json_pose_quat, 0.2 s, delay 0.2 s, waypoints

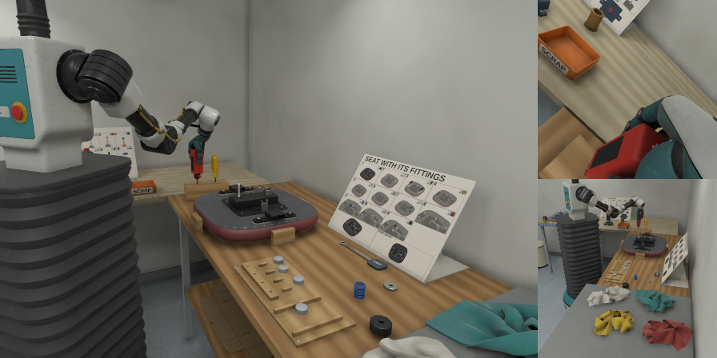R 637 -48 159, -1 1 -100, 55 83 0, 36, tips 14 21 124, 20 71 125, 4 72 125, -13 68 122, -27 68 109. Base. Camera -657 -820 473, 92 31 -26, 32 -95 2
{"arm": {"position": [0.637, -0.048, 0.159], "rotation": [0.005, -0.290, -0.957, -0.003], "gripper": 0.036, "thumb": [0.014, 0.021, 0.124], "index": [0.020, 0.071, 0.125], "middle": [0.004, 0.072, 0.125], "ring": [-0.013, 0.068, 0.122], "little": [-0.027, 0.068, 0.109]}, "base": [0.000, 0.000, 0.000]}

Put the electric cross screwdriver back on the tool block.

{"arm": {"position": [0.638, -0.047, 0.160], "rotation": [0.003, -0.290, -0.957, -0.005], "gripper": 0.023, "thumb": [0.013, 0.021, 0.124], "index": [0.020, 0.070, 0.125], "middle": [0.004, 0.071, 0.125], "ring": [-0.013, 0.067, 0.122]}, "base": [-0.001, 0.000, 0.000]}
